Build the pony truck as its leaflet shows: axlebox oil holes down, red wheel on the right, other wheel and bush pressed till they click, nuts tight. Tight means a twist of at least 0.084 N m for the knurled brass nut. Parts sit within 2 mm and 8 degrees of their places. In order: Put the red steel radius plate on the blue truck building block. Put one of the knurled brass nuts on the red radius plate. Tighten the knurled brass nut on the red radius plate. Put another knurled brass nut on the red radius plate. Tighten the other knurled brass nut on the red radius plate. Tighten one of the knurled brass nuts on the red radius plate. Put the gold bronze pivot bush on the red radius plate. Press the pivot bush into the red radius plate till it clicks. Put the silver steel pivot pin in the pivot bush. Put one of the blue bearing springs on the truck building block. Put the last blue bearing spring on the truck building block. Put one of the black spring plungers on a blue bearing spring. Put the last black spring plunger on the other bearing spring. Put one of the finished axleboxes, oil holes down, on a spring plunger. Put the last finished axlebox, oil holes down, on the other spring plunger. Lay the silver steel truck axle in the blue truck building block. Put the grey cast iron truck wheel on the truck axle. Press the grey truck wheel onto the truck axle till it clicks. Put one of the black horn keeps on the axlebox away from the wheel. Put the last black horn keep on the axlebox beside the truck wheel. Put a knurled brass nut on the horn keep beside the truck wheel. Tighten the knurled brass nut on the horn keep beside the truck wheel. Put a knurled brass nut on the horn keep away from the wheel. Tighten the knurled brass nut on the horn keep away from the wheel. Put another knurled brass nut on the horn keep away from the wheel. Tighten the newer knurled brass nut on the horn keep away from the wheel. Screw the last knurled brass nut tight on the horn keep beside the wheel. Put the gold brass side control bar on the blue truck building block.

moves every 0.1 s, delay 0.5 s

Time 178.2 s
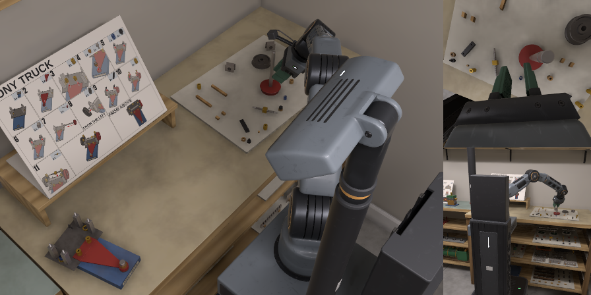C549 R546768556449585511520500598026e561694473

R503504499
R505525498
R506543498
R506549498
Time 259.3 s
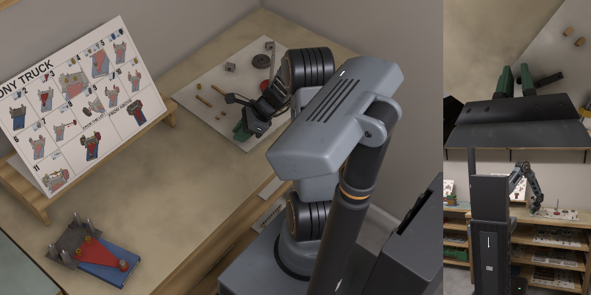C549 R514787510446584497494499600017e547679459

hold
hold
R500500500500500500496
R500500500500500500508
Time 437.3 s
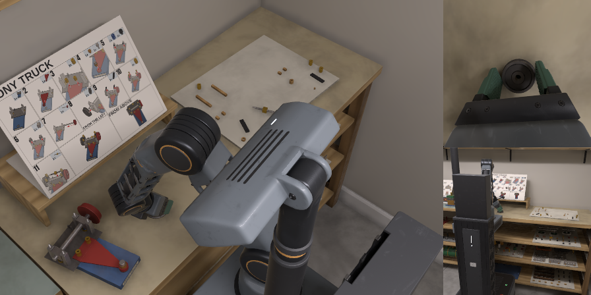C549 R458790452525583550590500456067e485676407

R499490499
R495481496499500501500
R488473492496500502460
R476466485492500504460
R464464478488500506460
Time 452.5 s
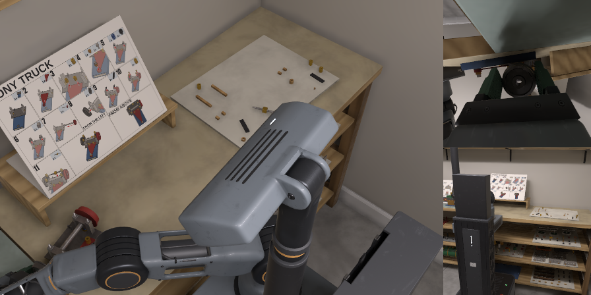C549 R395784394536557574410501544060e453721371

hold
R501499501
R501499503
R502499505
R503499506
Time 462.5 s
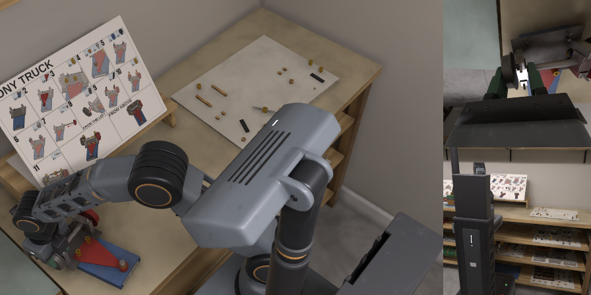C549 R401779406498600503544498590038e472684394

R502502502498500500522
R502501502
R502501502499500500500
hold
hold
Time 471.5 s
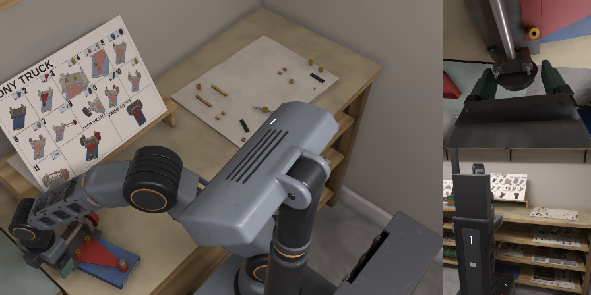C549 R399782401499600501590501456082e470686392

R509472505500496500500
R519468510500489500500
R530468515500482499500
R540472520500476499500
R546475524500473500500
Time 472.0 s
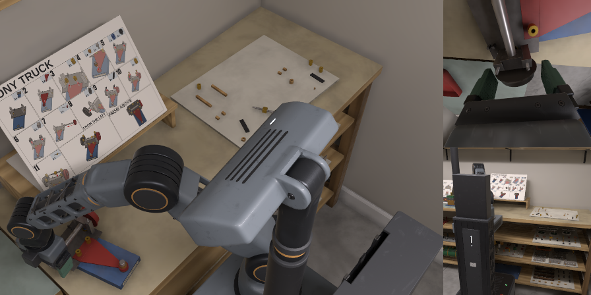C549 R399779401499600501590501456082e471685392

R549478526500471500500
R550480526500470499500
R550482526500470498500
R551483526500470499500
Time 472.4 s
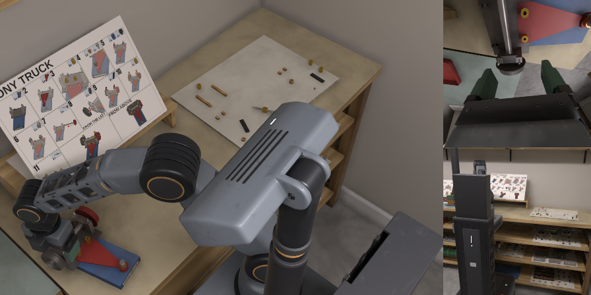C549 R404769404499600501594501467082e480677393

R551484526500471499500
R551485526501471499500
R550487526501472499500
R549490525500474499500
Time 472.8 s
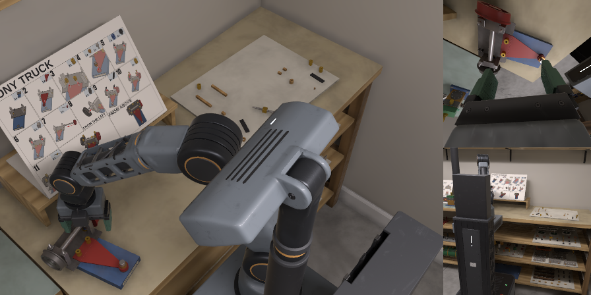C549 R426757415499600501599501511082e498666394

R543493523500480499500
R536496519500487499500
R524499513501494499500
R514501507501498499500
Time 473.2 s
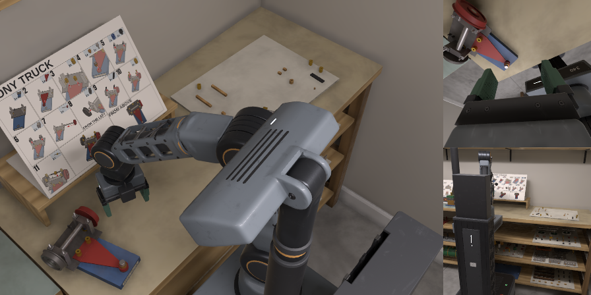C549 R448750426499600501586501552082e516661392

R506501503
hold
hold
hold
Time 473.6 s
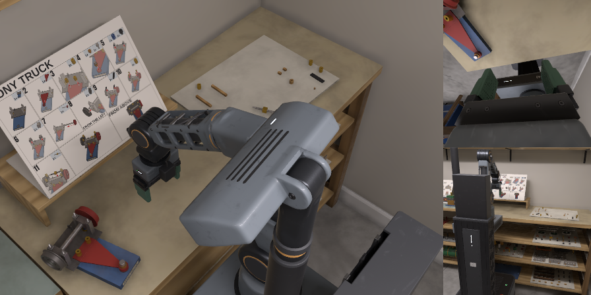C549 R466747435499600500567500574082e526660388

B497500500
B488500500
B475500500
B462500500
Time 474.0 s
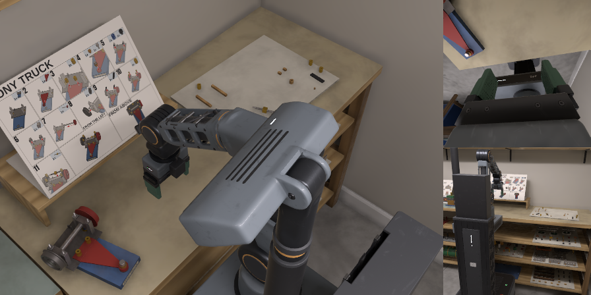C549 R470747437499600501565499576082e527660386

B451500500
B443500500
B437500500
B435500500
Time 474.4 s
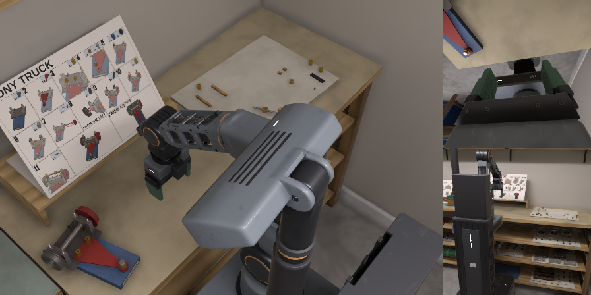C549 R472747435500600501565499576082e529660385

B436500500
B441500500
B448500500
B458500500
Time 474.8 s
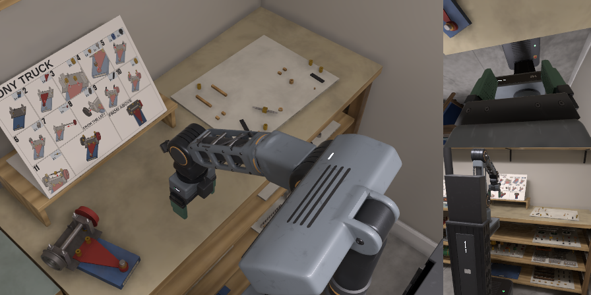C549 R488747421500600501565499576082e543660373

R499500501 B470500500
B484500500
B495500499
B500500493
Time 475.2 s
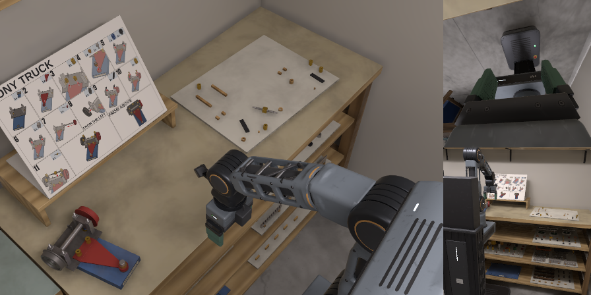C549 R508747404500600501566499576082e563660355

B500500484
B500500474
B500500467
R500500501 B501500459
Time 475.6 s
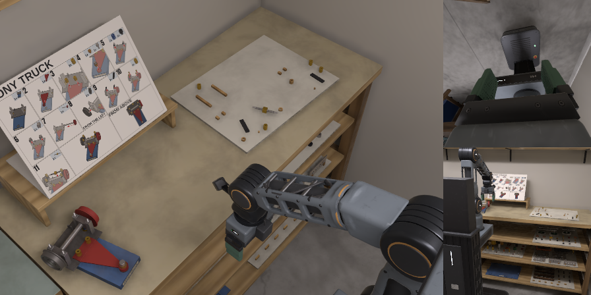C549 R516747397500600502566499576082e573660346

B500500452
B500500444
B500500438
B500500433
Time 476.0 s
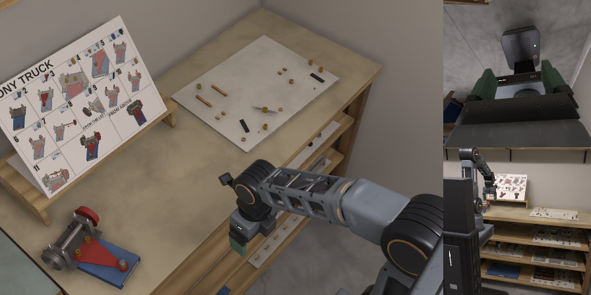C549 R519747400500600501569499572082e574660347

B500500428
R501500500 B500500424
B500500420
B500500417
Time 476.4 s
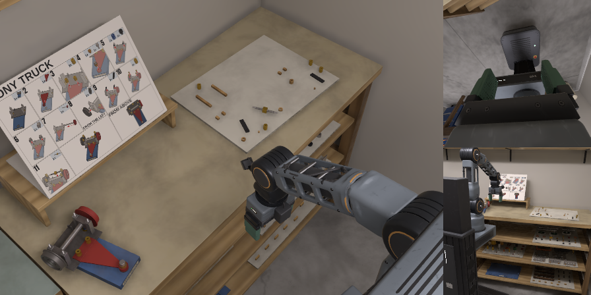C549 R529747410500600501579499561082e575660348

B500500414
B500500413
B500500413
B500500414
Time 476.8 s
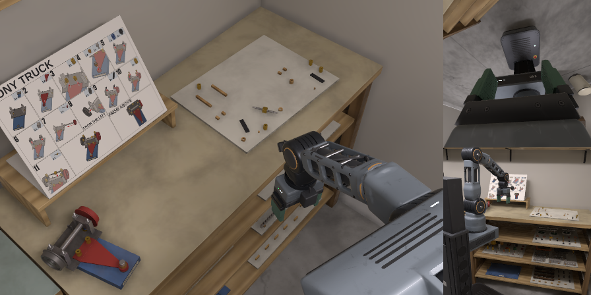C549 R546747420500600501590499543082e578660350

B500500416
B500500418
B500500421
B500500425
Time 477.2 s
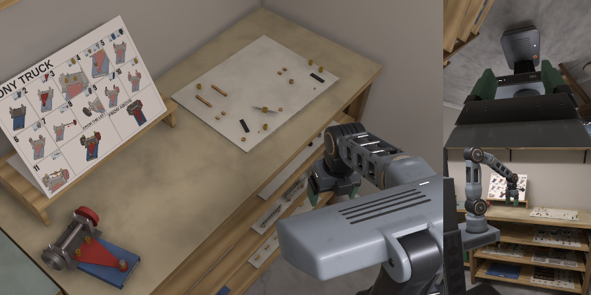C549 R568747427501600501598499519082e582660352

B500500430
B500500436
B500500442
B500500449
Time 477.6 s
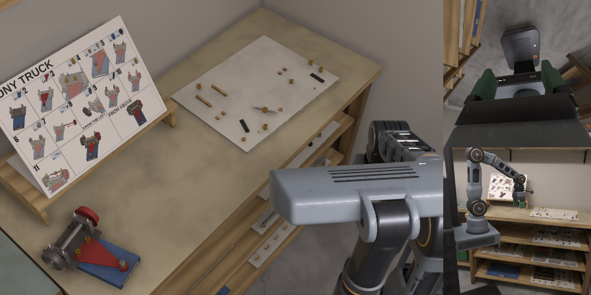C549 R591747429501600501600499495082e586660352

B500500456
B500500464
R499500500 B500500472
B500500480
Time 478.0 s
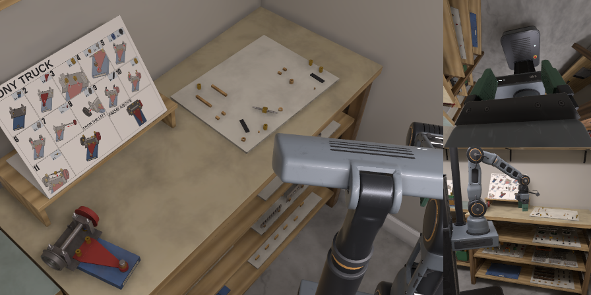C549 R609747426501600501597499475082e589660351

B500500488
B501500497
B503500506
R500500501 B505500515
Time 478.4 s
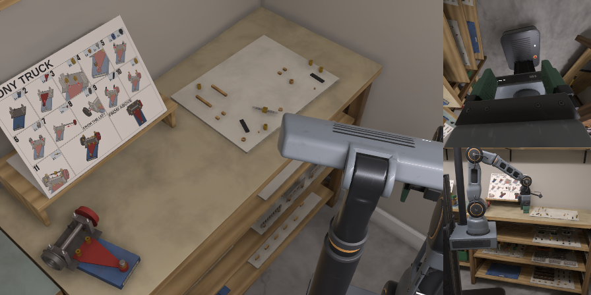C549 R620747422501600501593499464082e591660351

B509500523
R499500500 B512501531
B516501539
B519501546
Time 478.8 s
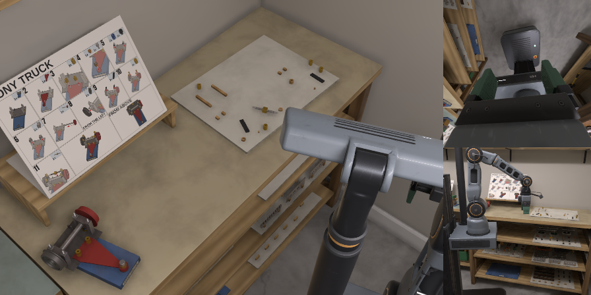C549 R623747421501600501592499461082e592660351

B522501552
R500500501 B524501558
B527502564
B529502569
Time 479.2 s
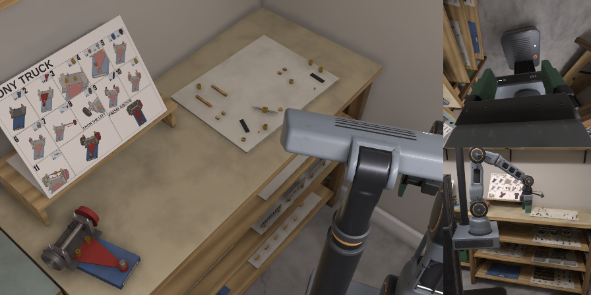C549 R618747428501600501595499468082e592660354

R500500500500499500500 B531502574
B532502577
R499500500 B534503581
B535503584
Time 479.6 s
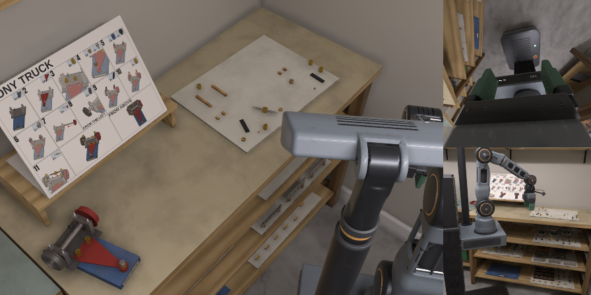C549 R606747441501600501599499483082e592660363

B535503584
B535503584
B536503585
B536503584
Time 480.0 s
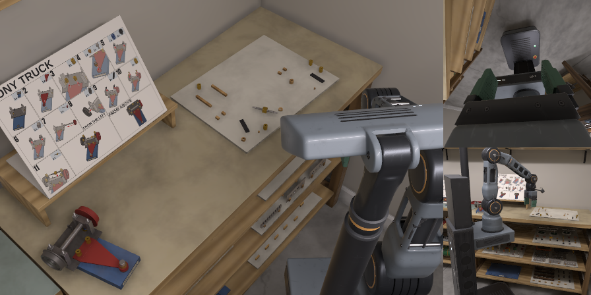C549 R586747455501600501600499506082e590660376

B535503583
B533503580
B532503576
B531503572
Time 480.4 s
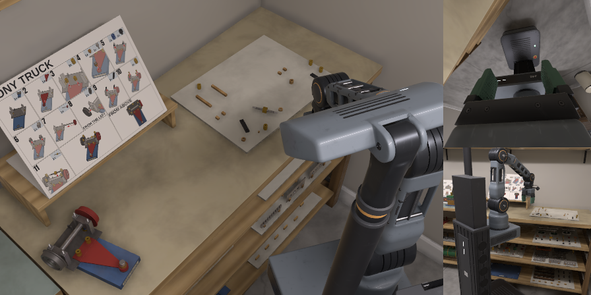C549 R560747466500600501595499531082e584660391

B529502567
B526502561
R501500500 B523502556
B521502551
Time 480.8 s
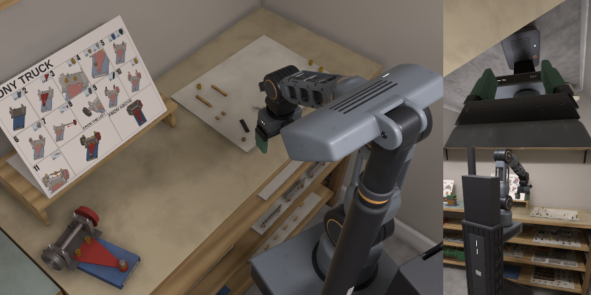C549 R534747470500600501585499553082e575660403

B518502544
B515501536
B512501529
B509501522
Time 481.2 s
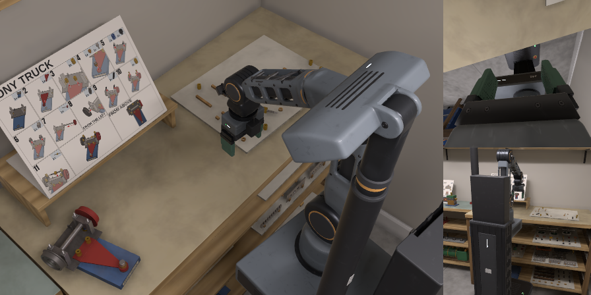C549 R512747468500600501573499568082e565660411

R500500501 B505501515
R501500501500501500500
hold
hold
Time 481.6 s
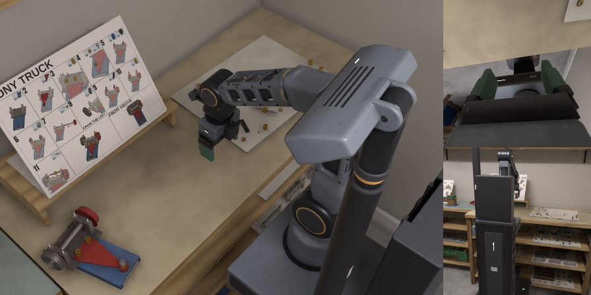C549 R499747465500600501564499577082e558660415

hold
R503499503 B500500500
R507499508500499500495
R515500519501496499500
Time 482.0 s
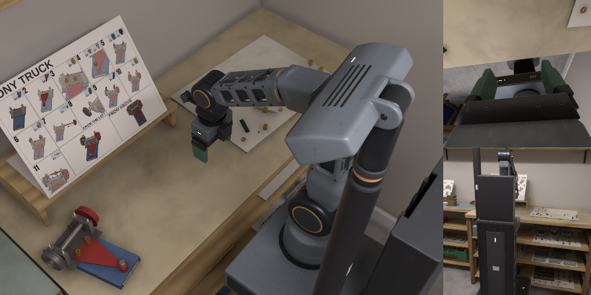C549 R496747465500600501562499578082e555660416

R523503529501493498500
R532507540502488497500
R539510548503483496495
R542512553504480495495
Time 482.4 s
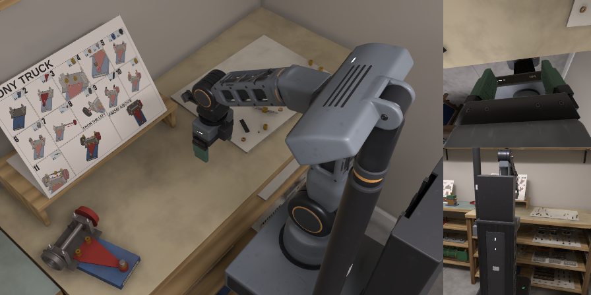C549 R497747465500600501562499578082e556660416

R543513555504479494496
R544515555503479493500
R544516555503479493500
R543516555503479493500
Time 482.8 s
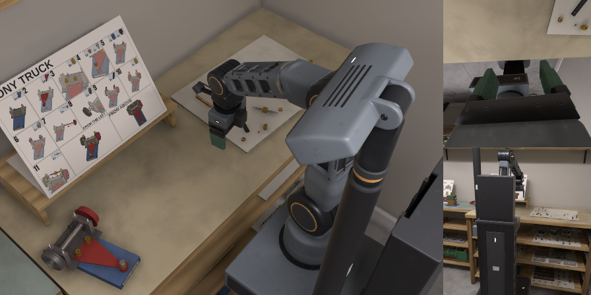C549 R508749479502600503551496586074e554660418

R543516554503479492500
R543517555502478492500
R543518555502478492500
R543518555502479492500
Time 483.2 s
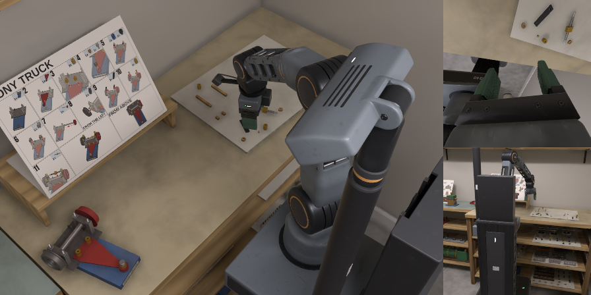C549 R526755501509599508523490597071e550661428

R542518554501480491500
R542519555501479491500
R541520555500479491500
R541520555500479490500
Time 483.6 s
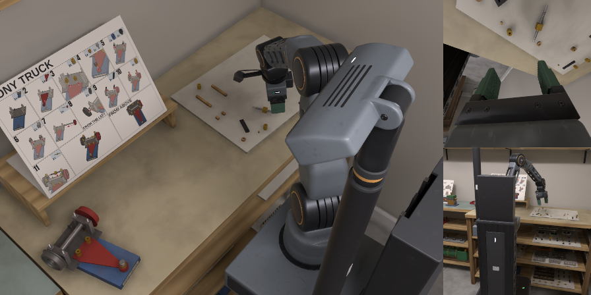C549 R544762524515598514491487599071e550666444

R540521554500480490500
R537522552500483491500
R534522549500486493500
R527521542500490495500
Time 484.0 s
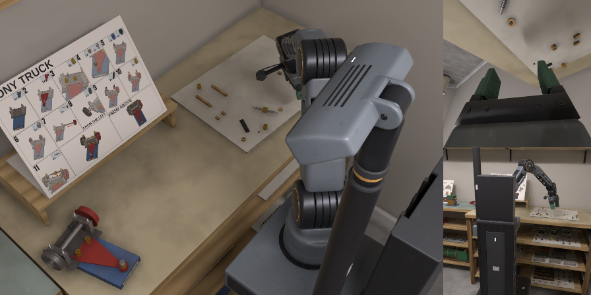C549 R562770546521596520460490591071e553675462

R520519533501495497500
R511514522501498499500
R505508513
R501503506
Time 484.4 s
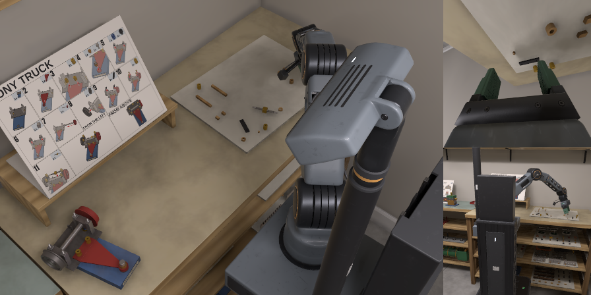C549 R579778568528593525437498578071e559691478

R500501502
hold
hold
hold
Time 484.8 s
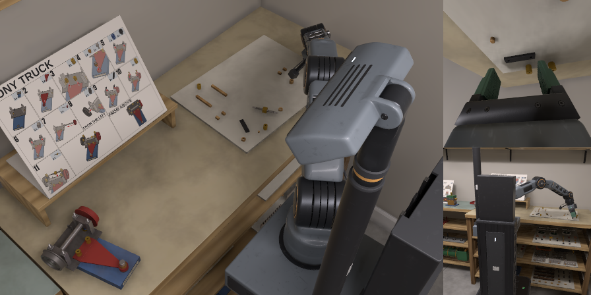C549 R586785580529592526432500573071e563708488

R499502501
R498504501
R498507501
R498508502
R499507501
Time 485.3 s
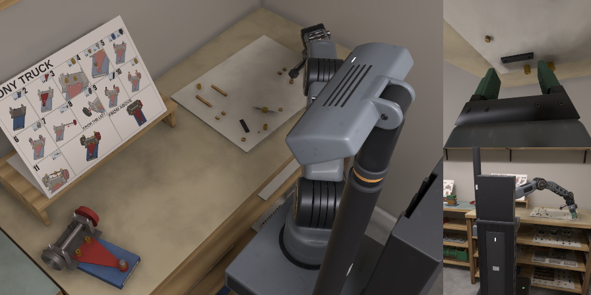C549 R586786581529592527432500573071e563710489

R500504501
R500502500
hold
R500500500500500500495
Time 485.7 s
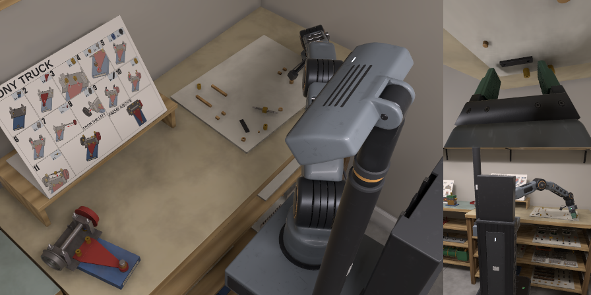C549 R586788581529592527432500573071e563711489

hold
R500500500500500500495
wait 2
R500500500500500500495
hold
R500500500500500500495
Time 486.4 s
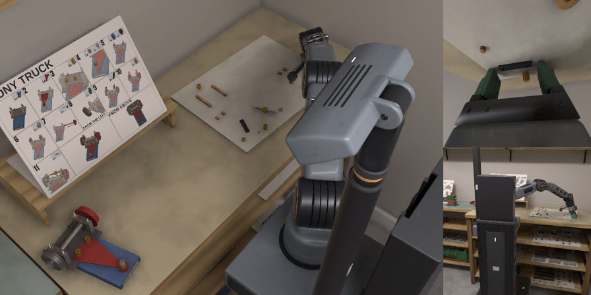C549 R586790582529592527432500573071e563713490

hold
R500500500500500500495
hold
R500500500500500500495
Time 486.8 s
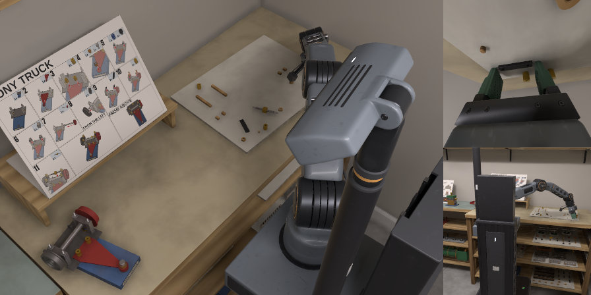C549 R586790582529592527432500573061e563713490

hold
R500500500500500500495
hold
hold
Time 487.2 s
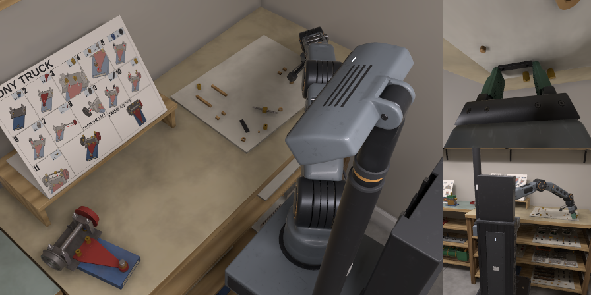C549 R586790582529592527432500573054e563713490

R499497500
R498492499
R494485495
R488481489
R476480479500499500500
R465482469500499500500
R457485462500498500500
R453488459499497500500
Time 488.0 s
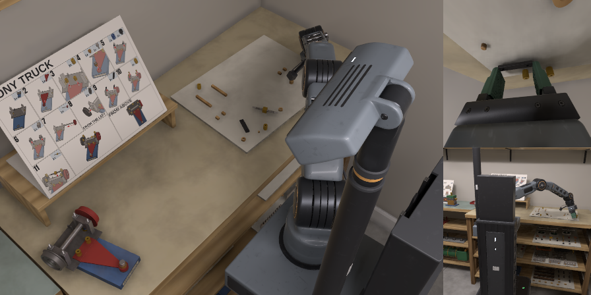C549 R585788581529592527432500573054e563712489

R451490457499497500500
R450491456499497500500
R450492456499496501500
R450493457499496501500
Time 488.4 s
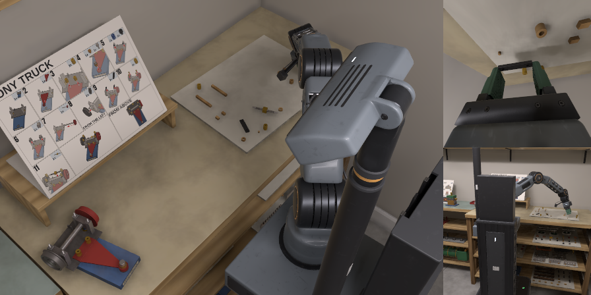C549 R574780571529592528431500572054e558698483

R450494457499497501500
R450494456499497500500
R450494456499497500500
R450495457500496500500
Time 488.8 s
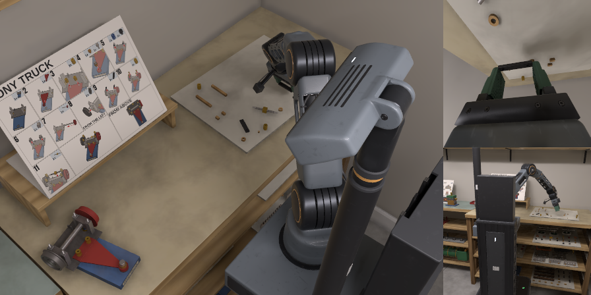C549 R556776556528592529428500569054e549683471

R449495457500496500500
R449495456499497501500
R449495456499497501500
R450496457499497500500
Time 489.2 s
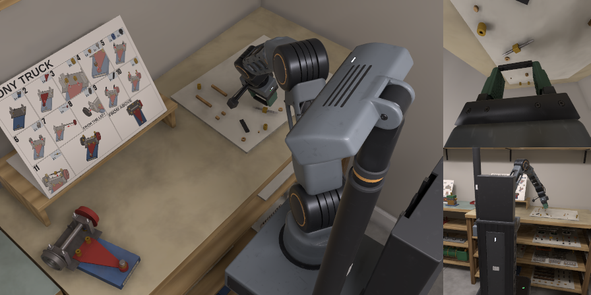C549 R532773535525592530424500565054e542675459

R450496457499496500500
R449496456499496500500
R449496456500497501500
R449497456500497501500
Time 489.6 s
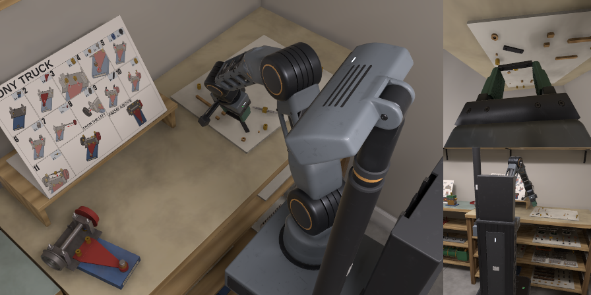C549 R511770517523592531421499561054e536670448

R449497456499497500500
R449497456499496500500
R449497456499496500500
R449497456500497501500
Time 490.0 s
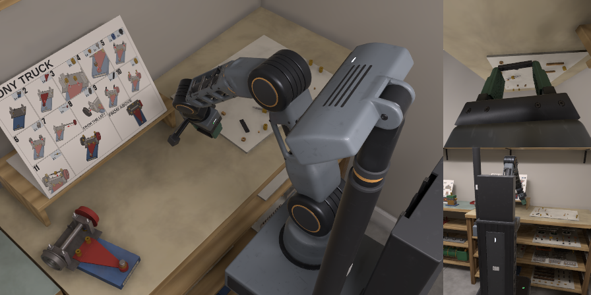C549 R490768499522592532417500556054e529669440

R449498456500497501500
R449498457500496500500
R449498456499496500500
R449499456500497500500
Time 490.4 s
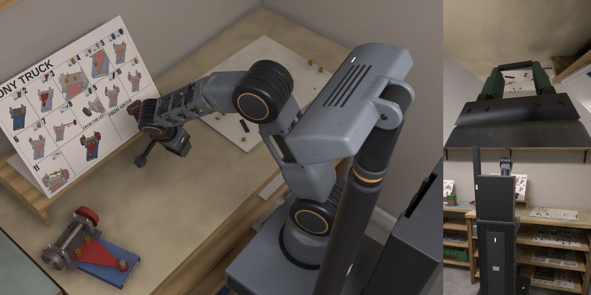C549 R469767481520592533415500552054e521671434

R450499457500497500500
R451500458500497500500
R456501461
R461502466
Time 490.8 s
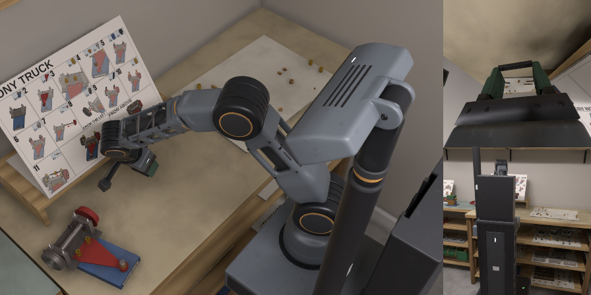C549 R447766463519592535412500548054e511676428

R470504474
R479507481
R488508489
R494507496
